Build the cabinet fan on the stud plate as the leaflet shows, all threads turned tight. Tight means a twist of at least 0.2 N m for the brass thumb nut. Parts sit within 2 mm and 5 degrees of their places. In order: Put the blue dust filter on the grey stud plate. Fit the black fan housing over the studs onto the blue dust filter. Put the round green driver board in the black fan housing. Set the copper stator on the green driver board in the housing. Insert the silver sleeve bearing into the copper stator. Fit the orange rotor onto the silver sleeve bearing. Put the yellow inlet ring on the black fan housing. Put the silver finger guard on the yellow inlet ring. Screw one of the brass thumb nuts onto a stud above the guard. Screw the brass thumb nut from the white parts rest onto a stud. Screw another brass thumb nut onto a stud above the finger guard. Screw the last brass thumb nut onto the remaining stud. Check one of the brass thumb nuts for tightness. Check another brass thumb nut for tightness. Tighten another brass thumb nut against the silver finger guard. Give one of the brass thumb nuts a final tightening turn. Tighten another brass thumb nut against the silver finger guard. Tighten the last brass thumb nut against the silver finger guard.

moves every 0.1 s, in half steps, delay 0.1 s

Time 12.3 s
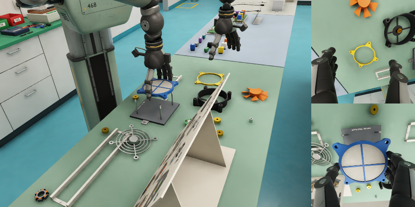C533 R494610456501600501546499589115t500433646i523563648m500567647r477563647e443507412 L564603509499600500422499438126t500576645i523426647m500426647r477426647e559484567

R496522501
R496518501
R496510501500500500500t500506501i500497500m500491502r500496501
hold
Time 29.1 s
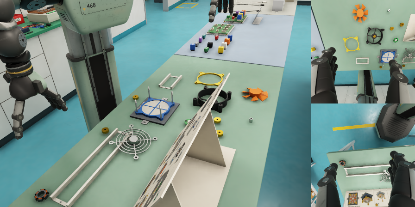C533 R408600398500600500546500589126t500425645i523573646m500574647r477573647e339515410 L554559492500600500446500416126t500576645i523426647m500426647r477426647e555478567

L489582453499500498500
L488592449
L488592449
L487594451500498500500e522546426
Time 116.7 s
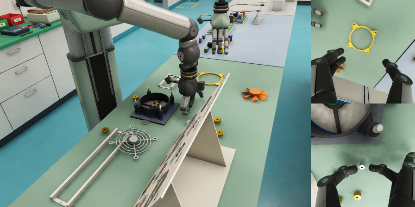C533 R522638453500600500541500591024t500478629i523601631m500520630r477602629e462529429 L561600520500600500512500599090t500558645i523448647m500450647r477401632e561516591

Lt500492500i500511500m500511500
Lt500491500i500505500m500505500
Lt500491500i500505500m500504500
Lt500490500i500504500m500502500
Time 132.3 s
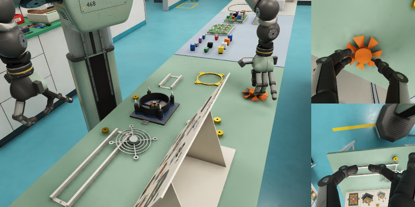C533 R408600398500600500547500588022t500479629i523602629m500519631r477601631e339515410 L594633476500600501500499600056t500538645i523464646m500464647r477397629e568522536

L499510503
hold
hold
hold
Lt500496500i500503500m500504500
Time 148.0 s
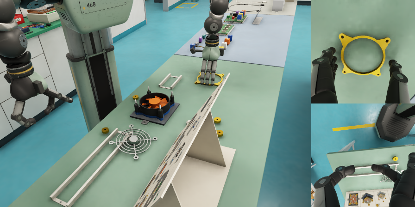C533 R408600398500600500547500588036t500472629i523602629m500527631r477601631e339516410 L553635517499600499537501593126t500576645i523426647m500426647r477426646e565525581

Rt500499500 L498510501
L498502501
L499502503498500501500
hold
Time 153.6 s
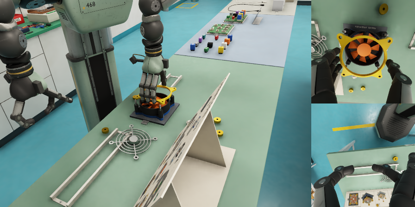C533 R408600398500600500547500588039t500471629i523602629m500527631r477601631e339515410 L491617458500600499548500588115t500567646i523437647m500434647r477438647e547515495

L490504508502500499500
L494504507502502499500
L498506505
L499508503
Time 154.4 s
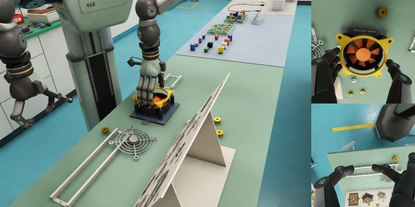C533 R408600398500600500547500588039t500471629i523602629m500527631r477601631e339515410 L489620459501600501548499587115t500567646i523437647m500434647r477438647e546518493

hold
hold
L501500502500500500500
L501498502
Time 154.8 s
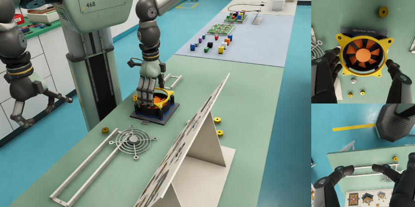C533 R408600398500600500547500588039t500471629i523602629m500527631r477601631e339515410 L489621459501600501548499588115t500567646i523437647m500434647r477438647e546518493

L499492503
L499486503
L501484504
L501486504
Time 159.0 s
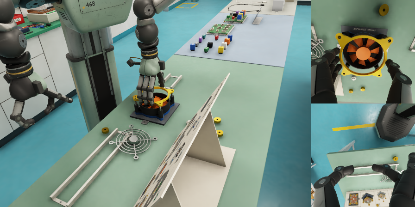C533 R408600398500600500547500588039t500471629i523602629m500527631r477601631e339515410 L489619459504600498548500588115t500567646i523437647m500434647r477438647e544515492

L498500501
L499500503
L500500504t500494501i500503501m500508502r500503501
L500502504
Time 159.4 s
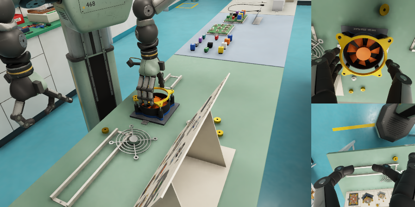C533 R408600398500600500547500588039t500471629i523602629m500527631r477601631e339515410 L489620459504600498548499588115t500567646i523437647m500434647r477438647e544515492

L500506504
hold
hold
hold
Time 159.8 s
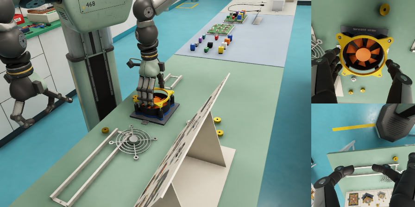C533 R408600398500600500547500588039t500471629i523602629m500527631r477601631e339515410 L489621459504600498548500588115t500567645i523437648m500434647r477438647e544516492

L501510502
L501520504
L501520504
L501514504
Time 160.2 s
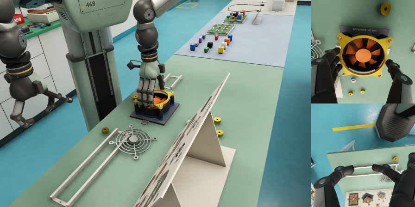C533 R408600398500600500547500588039t500471629i523602629m500527631r477601631e339515410 L489623459504600498548500588115t500567645i523437648m500434647r477439647e544517491

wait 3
L501500504t500497501i500501500m500504501r500501500
Lt500501500i500501500m500501500r500501500
Li500499500m500499500r500499500
Lt500501500
Lt500501500i500499500m500499500r500499500
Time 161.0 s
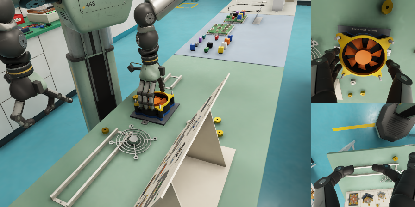C533 R408600398500600500547500588039t500471629i523602629m500527631r477601631e339515410 L489625459504600498548499588118t500568645i523436647m500432647r477437647e544519491

Lt500502500i500499500r500499500
Lt500505500i500495500m500495500r500495500
Lt500506500i500492500m500494500r500492500
Lr500492500
Lm500499501
Lm500501501
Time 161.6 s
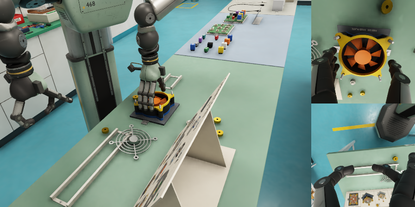C533 R408600398500600500547500588039t500471629i523602629m500527631r477601631e339515410 L489625459504600498548500588126t500575645i523427647m500426646r477428647e544519491

Li500500499m500501500
hold
hold
R516504507 L501478504e498480501
R533508513500502500500 L506456509
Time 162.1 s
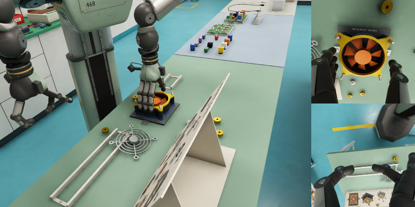C533 R409600398500600500547500588039t500471629i523602629m500527631r477601631e339515410 L489624459504600498548499588126t500575645i523427646m500427647r477427647e544519491

R559516517 L528442526
R578520522500504500500 L551442546501500502500
R592524525500504500500e602472454 L570456562
R594526525500504500500e609478460 L578476570
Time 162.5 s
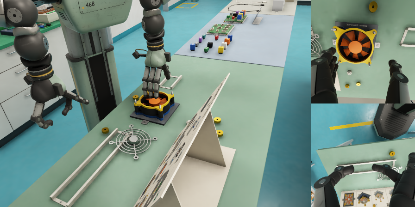C533 R422605401500600500549500587039t500471629i523602629m500527631r477601631e351511403 L497613465504600498548500588126t500575645i523427646m500427647r477427647e550511499

R592526525499504498500e606490468 L579482572501500502500
R590526524499504498500e604500475 L578482570
R590526524499504498500e609504482 L577482573
R592526525499504498500 L579482574
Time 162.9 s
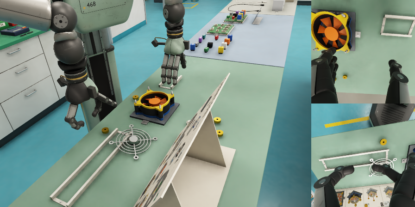C533 R443611406500600500552500585039t500471629i523602629m500527631r477601631e375508395 L514609480503600498548500588126t500575645i523427646m500427647r477427647e562507522

R592526525 L581484573501500502500e524498628
R590528526500504500500 L581484573e514500630
R580536522 L579482572
R565542517499502498500 L576482571
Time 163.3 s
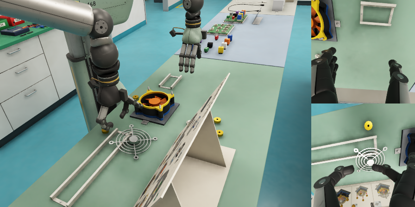C533 R463617411499600500555500584039t500471629i523602629m500527631r477601631e398510394 L532605496501600498548501588126t500575645i523427646m500427647r477427647e568507551

R536542509 L576482571503500501500
R512536504 L578482570
R500522500 L576482571
L573484568
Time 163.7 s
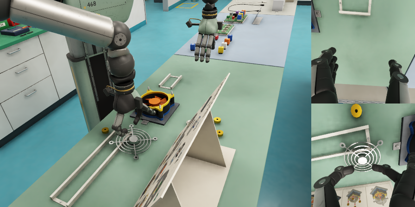C533 R471626412500600500555500583039t500471629i523602629m500527631r477601631e410517395 L550602510500600499548500588126t500575645i523427646m500427647r477427647e566512577

L555492551500500500500e478514557
L534498531e486502525
L516498513
hold
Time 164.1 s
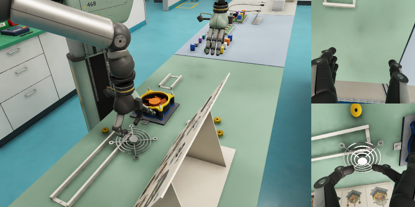C533 R471626412500600500555500584039t500471629i523602629m500527631r477601631e410517395 L561600520500600499548501588126t500575645i523427646m500427647r477427647e561516592

hold
L496498501
hold
hold
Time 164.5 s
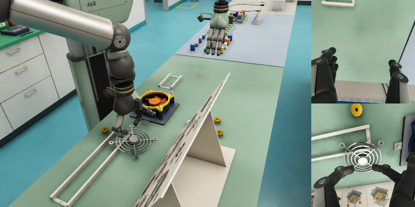C533 R471626412500600500555500584039t500471629i523602629m500527631r477601631e410517395 L561600520500600500548500588126t500575645i523427646m500427647r477427647e561516592

hold
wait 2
R502510499504502511500 Lt500499500i500502500m500501500
R507522497508504520500 Lt500495500i500506500m500505500r500504499
R509532496509504518500 Lt500492500i500509500m500508500r500507500
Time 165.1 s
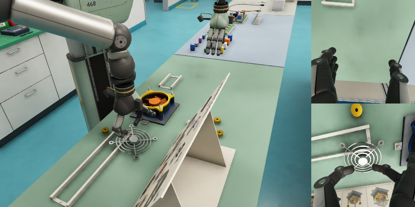C533 R471627412497600501555501583039t500471629i523602629m500527631r477601631e412518395 L561600520500600500548500588126t500575645i523428646m500427647r477427647e561516592

R504538499506502510500 Lt500490500i500510500m500510500r500510500
R497534499502500506500 Lt500490500i500510500m500510500r500510500
R496524500e517512506 Lt500492500i500510500m500511500r500511500
R498512501 Lt500493499i500511500m500511499r500510499
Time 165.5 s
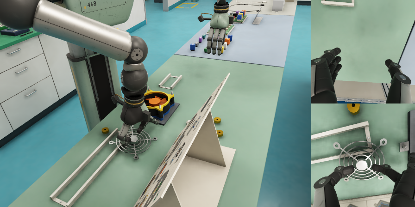C533 R472635412487599506557502582039t500471629i523602629m500527631r477601631e420523397 L561601520500600500548500588108t500565646i523439647m500438647r477438647e561516592

Lt500494499i500511500m500511499r500510499
R498500501 Lt500493499i500512500m500511500r500511500
Lt500493500i500512500m500511500r500511500
Lt500492500i500512500m500511500r500512500
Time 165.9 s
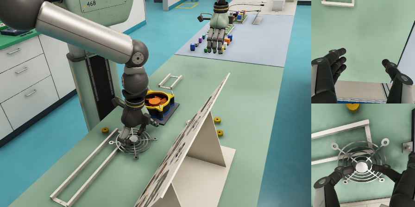C533 R472637412487599506557502582039t500471629i523602629m500527631r477601631e421524398 L561600520500600500548500588088t500557645i523452647m500451646r477450646e561516592

Lt500491500i500512500m500512500r500512500
R497498499 L496498500t500490500i500512500m500512500r500512500
L495496498t500490500i500511500m500512500r500512500
Lt500490500i500505500m500505500r500506500
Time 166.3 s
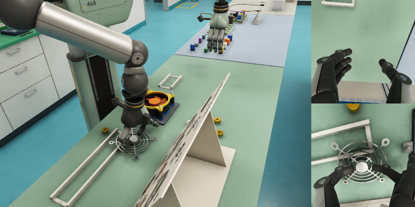C533 R472637412487599506557502582039t500471629i523602629m500527631r477601631e421524398 L561600520500600500548500588065t500548645i523466647m500465646r477464647e561516592

R496500500 Lt500490500i500504500m500505500r500505500
L496498501t500489500m500503500r500504500
Lt500488500i500502500m500503500
R498498501 Lt500498500i500502500r500502500
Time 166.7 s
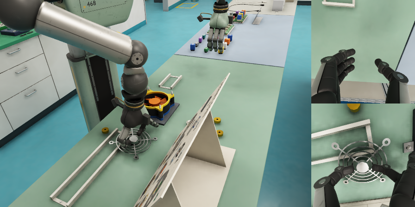C533 R472637411487599506557502582039t500471629i523602629m500527631r477601631e421524398 L561600520500600500548500588047t500537645i523473647m500472646r477472647e561516592

Lt500496499i500504500m500504500r500504500
Rt500504500m500497500r500502498 Lt500498500i500501500m500501500r500501500
Rt500506500m500495500
Rm500495500 Lt500495499i500501500m500501500r500501500
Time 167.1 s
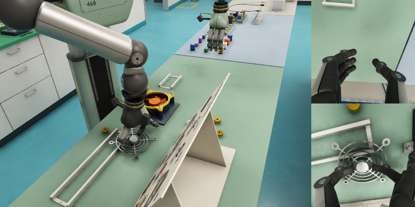C533 R472637411487599506557502582038t500471629i523602629m500527631r477601631e421524398 L561600520500600500548500588038t500532645i523476647m500475646r477475647e561516592

Rm500495500 Lt500498500i500499500m500499500r500499500
Rt500502500m500495500 Lt500498500
Rt500497500m500495500
Rm500495500 Lt500499500i500499500
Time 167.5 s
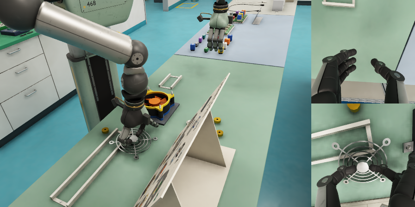C533 R472637411487599506557502582027t500476629i523602629m500521631r477600631e421524398 L561600520500600500548500588036t500529645i523475647m500475646r477475647e561516592

Rt500501499i500499501m500497498r500502498
Rt500504498i500497503m500497497r500499500
Ri500495504m500498498r500498502
Rt500505498i500494505m500496499r500498502
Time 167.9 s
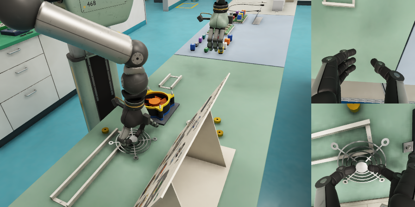C533 R472637411487599506557502582025t500475629i523602630m500518630r477599632e421523398 L561600520500600500548500588036t500528645i523474647m500474646r477474647e561516592

Ri500494505
Rt500504499i500494504r500499500
Ri500495504
Rr500499501
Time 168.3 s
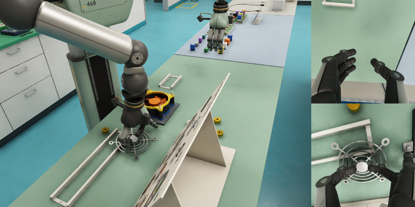C533 R472636411487599506557502582024t500476628i523595636m500518630r477597634e421523398 L561600520500600500548500588036t500528645i523474647m500474646r477474647e561516592

R496496501i500498501r500495503
R496484501
R497462499t500504498m500495498r500498502
R497434499t500505498i500499501m500493497r500498502
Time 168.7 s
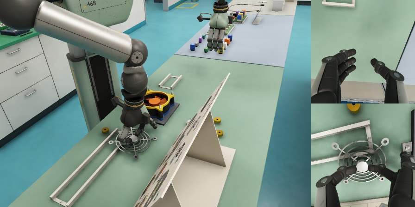C533 R472635411487599506557502582024t500477629i523591638m500518631r477592637e421523398 L561600520500600500548500588036t500528645i523474647m500474646r477474647e561516592

R496418512499500498500i500497502m500492497r500496503
R496416538499498496500t500506498i500495503m500491496r500499500e487450501
R496436564499496496500i500495503m500490496e497462503
R496466590498494494500t500507497i500494503m500489495r500504497e511484506
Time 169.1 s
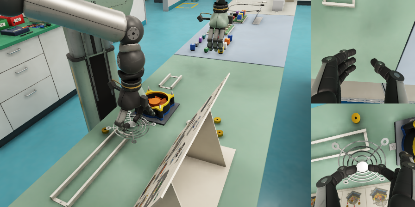C533 R472620415489599505556502583023t500477629i523588640m500518631r477587641e417513397 L561600520500600500548500588036t500528645i523474647m500474646r477474647e561516592

R501490603498494494500t500508497i500494503r500503498e530500510
R513498602499492492500i500494503e549508519
R533498597499492492500e562508525
R553498589499492492500e578508538
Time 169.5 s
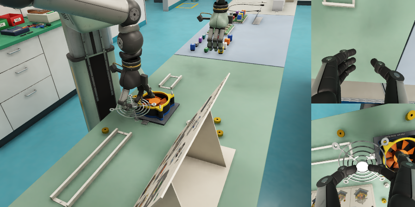C533 R473616435493600503552501585023t500477629i523582643m500518631r477587641e422512399 L561600520500600500548500588036t500528645i523474647m500474646r477474647e561516592

R566500577497492493500i500498501m500488494r500502499
R572500570497492493500
R559502556498494494500
R534510531
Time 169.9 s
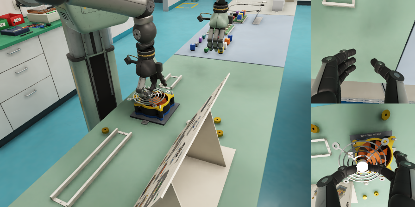C533 R488616453498600500547501588023t500477630i523579644m500518631r477588641e440513408 L561600520500600500548500588036t500528645i523474647m500474646r477474647e561516592

R512514513
R499508503501500497500
R497502499
hold
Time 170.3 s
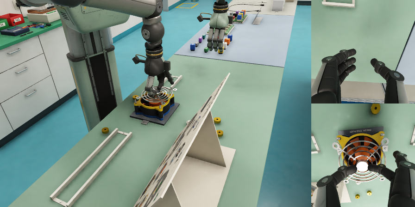C533 R493618457499600500546500589023t500477630i523579645m500518631r477589640e445516411 L561600520500600500548500588036t500528645i523474647m500474646r477474647e561516592

hold
hold
hold
hold
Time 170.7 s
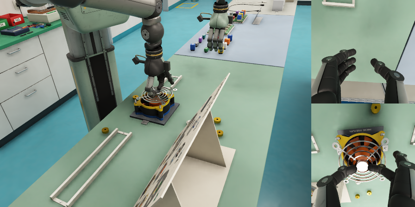C533 R493618457500600500546500589023t500477630i523579645m500518631r477589640e445516411 L561600520500600500548500588036t500528645i523474647m500474646r477474647e561516592

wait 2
R491498504
R483500507
R481502507
R485504506
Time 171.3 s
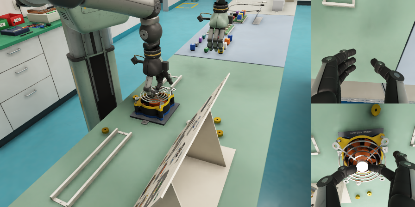C533 R491619458500600500546500589023t500477630i523579645m500518631r477589640e444516411 L561600520500600500548500588036t500528645i523474647m500474646r477474647e561516592

R490504502
R494504500
R496504501
R496504501
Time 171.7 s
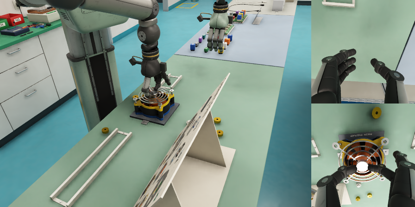C533 R490620459500600500546500589023t500477630i523579645m500518631r477589640e444517410 L561600520500600500548500588036t500528645i523474647m500474646r477474647e561516592

R496506501
R498506501
R498502501
hold
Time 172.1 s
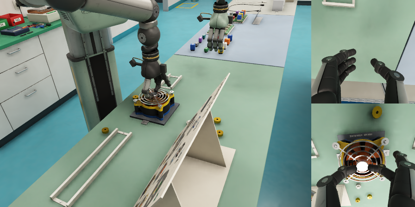C533 R490621459500600500546500589023t500477630i523579645m500518631r477589640e444518411 L561600520500600500548500588036t500528645i523474647m500474646r477474647e561516592

hold
R498506501
R497512499
R496512500
R498506501
